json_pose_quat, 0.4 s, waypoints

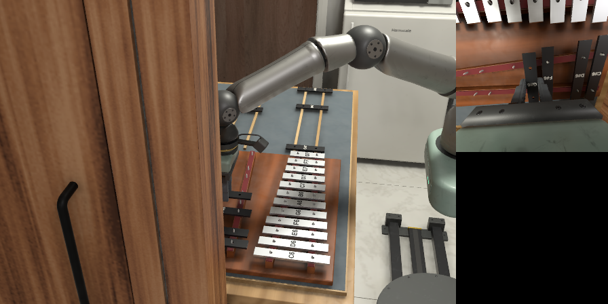R 625 377 937, 0 0 -100, -3 100 0, 24. Base. Camera 348 1399 1714, 21 -82 -53, -97 -24 -3
{"arm": {"position": [0.625, 0.377, 0.937], "rotation": [0.000, 0.015, -1.000, 0.000], "gripper": 0.024}, "base": [0.000, 0.000, 0.000]}

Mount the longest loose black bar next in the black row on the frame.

{"arm": {"position": [0.623, 0.375, 0.929], "gripper": 0.021}}
